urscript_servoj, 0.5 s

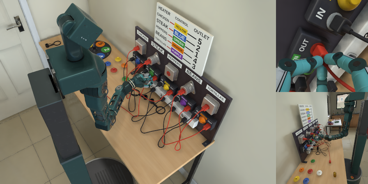R joints -44 1 93 68 38 104, 539 242 187, 91 11 -40, -40 -5 -92, 6, tips 0 -7 149, 11 7 152, -11 7 151. Torso joints 736. Base. Camera -95 -730 1308, 33 59 -73, 88 -47 1
servoj([-0.7662, 0.0203, 1.6252, 1.1950, 0.6633, 1.8224])
rq_move(245)
set_thumb([0.000, -0.007, 0.149])
set_index([0.011, 0.007, 0.152])
set_middle([-0.011, 0.007, 0.151])
set_torso([0.736])
set_base([0.000, 0.000, 0.0000])

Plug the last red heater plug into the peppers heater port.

servoj([-0.8187, -0.0374, 1.8159, 1.3650, 0.6742, 1.5955])
rq_move(194)
set_thumb([0.000, -0.027, 0.152])
set_index([0.024, 0.014, 0.152])
set_middle([-0.025, 0.014, 0.152])
set_base([0.000, 0.000, 0.0005])
